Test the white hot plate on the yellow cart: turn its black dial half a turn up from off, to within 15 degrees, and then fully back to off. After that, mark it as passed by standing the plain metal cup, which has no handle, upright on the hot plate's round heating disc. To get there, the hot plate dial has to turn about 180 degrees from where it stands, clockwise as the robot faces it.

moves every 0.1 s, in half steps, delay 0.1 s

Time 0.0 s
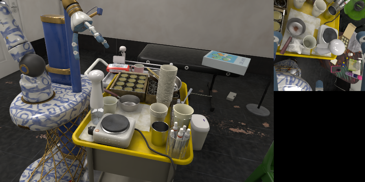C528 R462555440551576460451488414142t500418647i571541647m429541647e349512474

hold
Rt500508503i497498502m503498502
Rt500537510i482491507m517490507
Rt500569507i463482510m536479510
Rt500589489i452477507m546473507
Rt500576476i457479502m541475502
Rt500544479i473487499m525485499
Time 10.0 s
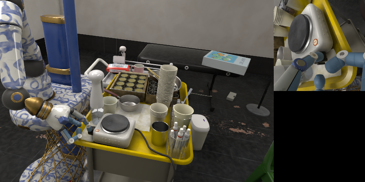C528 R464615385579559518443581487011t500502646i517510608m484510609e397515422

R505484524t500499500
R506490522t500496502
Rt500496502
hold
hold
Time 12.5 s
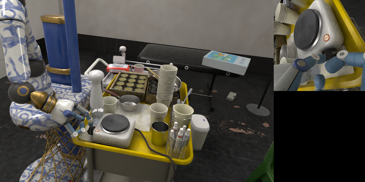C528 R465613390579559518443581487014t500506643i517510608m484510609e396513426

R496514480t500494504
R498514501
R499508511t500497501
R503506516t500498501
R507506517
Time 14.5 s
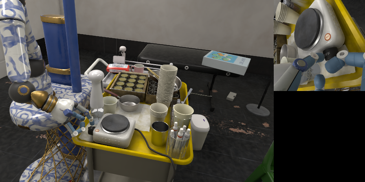C528 R465613392579559518443581487011t500502646i517510608m484510609e396512427

R500496497497500500500
R499476493486494499500
R498454489473488497500
R501438480465484496500
R506436473465484496500
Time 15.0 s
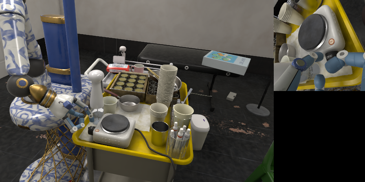C528 R465607390579560515445579473010t500501647i517510608m484510609e395510431

R513446470466484498500
R516460473468486496500
R512478484479492497500
hold
hold
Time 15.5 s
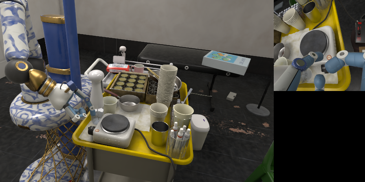C528 R468596384578561508451570448010t500501647i517510608m484510609e393508437

R499500498500500500500
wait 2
Rt500499500
Rt500487505i503502511m497501511
Rt500467509i517510531m482510531
Rt500439505i540523537m460523537
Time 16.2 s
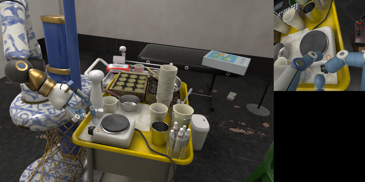C528 R468596383578561508451570448012t500497648i517510611m483510611e393508437

Rt500434496i548527525m452528525
Ri534519508m466519508
Rt500477492i518511498m481511498
Rt500492496i507504498m493504498
hold
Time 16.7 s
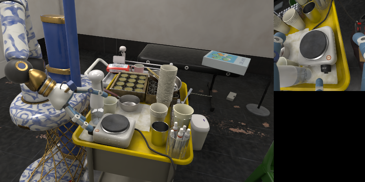C528 R468596383578561508451570448140t500421648i567539647m433539648e393508437

R503498500498498501500t500504500i498499500m502499500
R517488501490494501500t500511500i492495500m507496500
R534478502481490503500t500513500i489494500m510494500
R549474502477488504500t500510500i490494500m509495500
R559474501474488504500t500506500i490494500m509495500
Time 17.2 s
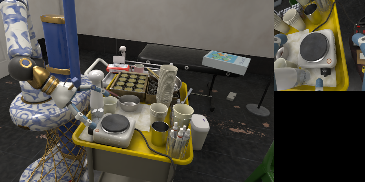C528 R472594383577563507452565441128t500429647i563536647m437537647e394508438

R564478500476488503500t500504500i490494500m509495500
R565484501476488503500t500504500i490494500m509495500
R567490500476488503500t500506500i490494500m509495500
R568494499476488503500t500507500i490494500m509495500
R568498502476488503500t500508500i490494500m509494500
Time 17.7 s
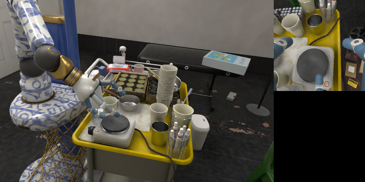C528 R488590383574567502458548423100t500438647i548527647m450529647e398508438

R568502502476488503500t500508500i490494500m510494500
R567508500476488503500t500508500i489494500m510494500
R567510500474488504500t500508500i489494500m511494500
R567514500474490504500t500509500i489494500m511494500
R564516500476490503500t500512500i489494500m511494500
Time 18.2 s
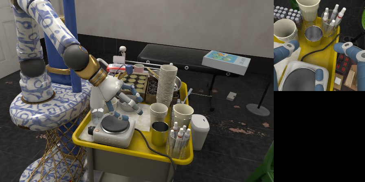C528 R506591383572569495467528410069t500451647i532518647m465520647e406512434

R558518500476488503500t500512500i489494500m512493500
R551516501476488503500t500513499i490494499m512493499
R538512501476488503500t500513499i495497499m506497499
R524510500477488504500t500513500i496498500m505497500
R511504501486494502500t500512500m504498500
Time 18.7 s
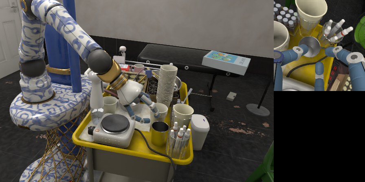C528 R521595382571570488477506403033t500470646i518510646m481511647e416516431

Rt500502499i495497498m505497498
Rt500509496i486492493m515491493
R499500498500500500500t500501499i498499499m502499499
R500502497t500509498i493496497m507496497
R506512495t500513495i488493492m512493492
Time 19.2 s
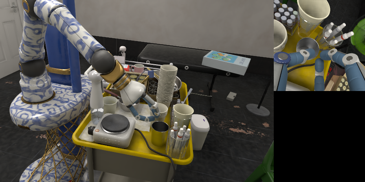C528 R522596382571569485480500402009t500483644i508505643m491505643e417517431

R512522492t500514494i485492490m515491490
R516532488t500493504i510506505m491506505
R518536487
R518540490
R515542492
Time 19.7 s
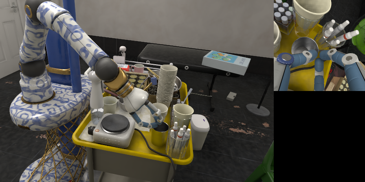C528 R526602380570570486480500402012t500485646i511506645m489506645e421521427

R512538495
R507534496
R504528499
R503520500
R500512500
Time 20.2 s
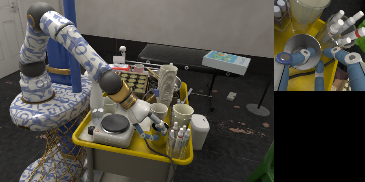C528 R529612379571569486480500402020t500482647i516509647m485509647e424526421

hold
hold
hold
Rt500506500i496498500m504497500
hold
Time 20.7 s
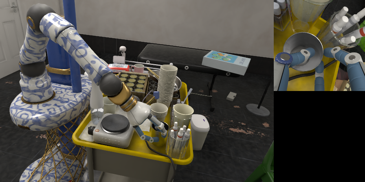C528 R529614379571569486480500402020t500482647i516509647m485509647e424527420

Rt500506500i495498500m505497500
Rt500506500i495498500m505497500
Rt500506500i495497500m505497500
Rt500501499i495497499m501499499
Rt500502499i499499500m503498499
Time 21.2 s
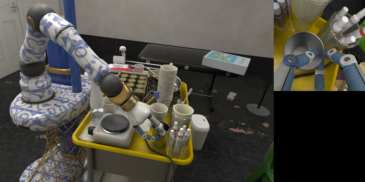C528 R529613379571569486480500402006t500490648i509506647m490506648e424527420

Rt500510495i491494494m512493493
Rt500518490i483489487m520488486
Rt500523486i477486481m524484481
R498484501500496500500m521484483
R497458500503492500500i479486483
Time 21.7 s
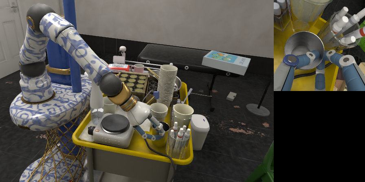C528 R529613379571569486480500402000t500492646i506505645m495505645e424527420

R490434501504490502500t500520488m520484484
R479418503504488502500m519484484
R464416508506488500500e468466531
R447426512506488500500
R430444514506486500500
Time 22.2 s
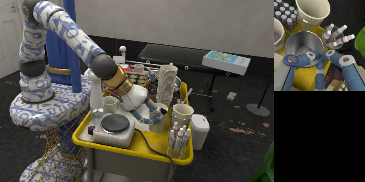C528 R523595380571570495490504401000t500492646i506504645m495505645e419520426

R417462514504486502500t500521487i480486484
R410480515505488503500
R407494515507488502500
R411506511506486500500i480485484m518483484
R417516506506486500500
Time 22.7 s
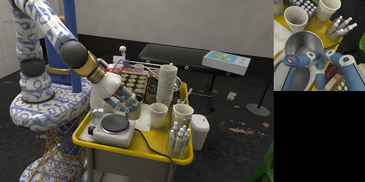C528 R501588384570571506501508400000t500492646i506504645m495505645e404512432

R436524503505486503500
R457526500505488503500
R476522500504490502500
Rt500519489i483487487m514484488
R497504500501498502500t500516491i487489491m510486491
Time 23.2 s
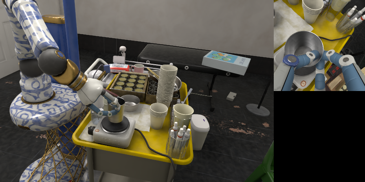C528 R488593385569571516511512401000t500491647i506504645m495505645e399511431

R500502500
Rt500517490
R500502500
R500510500
R500516500
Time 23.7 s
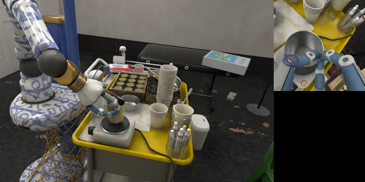C528 R488594385568571516511512401000t500491647i506504645m494505646e399511431

R500514500
R500508500t501518489i488489490m509486491
hold
hold
hold
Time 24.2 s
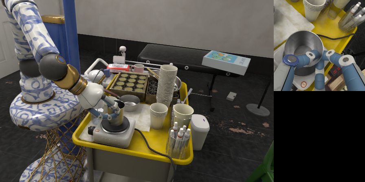C528 R488597385568571517511512401000t500491647i506504645m494505646e400512429

Rt500510495i494494496m505493496
Rt500500501i499500500m501500500
Rt500499500i501500500m499500500
Rt500499500i501500500m499500500
Rt500499498i502501499m498500499
Rt500498499i502501499m497501499
Rt500493499i507504500m493503500
hold
Rt500497500i505502501m495502501
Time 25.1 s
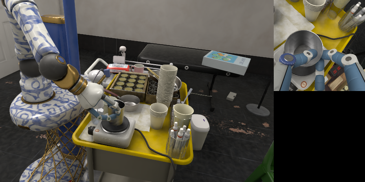C528 R488597385568571517511512401010t500486647i510506645m490507645e400512429

hold
R497486500i501500501
R496460498
R486436496
R472424493
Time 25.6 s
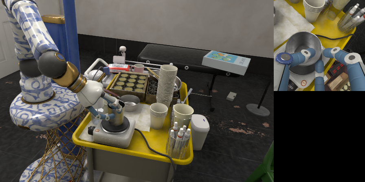C528 R488593385568571516511512401019t500482647i515509646m486509646e399511431

R455426489
R443436486
R441452485
R446464487
R460478490
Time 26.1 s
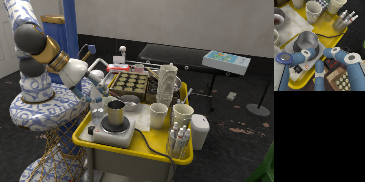C528 R476576382568571516511512401019t500483647i515509647m486509646e393507439

hold
R497498500
hold
hold
hold
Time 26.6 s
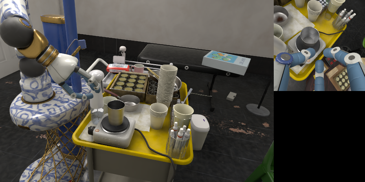C528 R471573381568571516511512401019t500483647i515509647m486509646e392507440

hold
hold
hold
hold
hold
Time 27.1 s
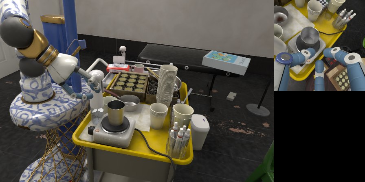C528 R471573381568571517511512401019t500483647i515509647m486509646e392507440

hold
hold
hold
hold
hold
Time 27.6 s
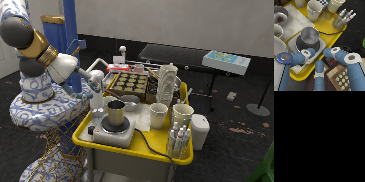C528 R471573381568571517511512401019t500483647i515509647m486509646e392507440

done
